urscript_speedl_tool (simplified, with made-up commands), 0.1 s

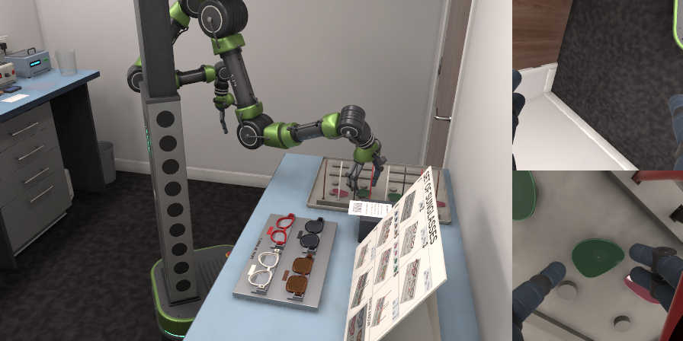R 329 707 1313, 0 100 -2, -87 0 -49, 57, tips 0 -38 145, 12 36 146, -12 37 146. L -88 733 1971, 54 84 0, -84 53 -7, 126, tips 0 75 145, 12 -74 147, -12 -74 147. Base. Camera 1652, -1 44 90, 100 2 0

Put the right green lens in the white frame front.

right: speedl(in_tool([0.003, -0.007, 0.056, -0.01, -0.05, 0.05]), a=5)
right: rq_move(139)
right: set_thumb([0.000, 0.000, 0.000])
right: set_index([0.000, 0.000, 0.000])
right: set_middle([0.000, 0.000, 0.000])
left: speedl(in_tool([0.000, 0.000, 0.000, 0.00, 0.00, 0.00]), a=5)
left: rq_move(0)
left: set_thumb([0.000, 0.000, 0.000])
left: set_index([0.000, 0.000, 0.000])
left: set_middle([0.000, 0.000, 0.000])
set_base([0.000, 0.000, 0.00])
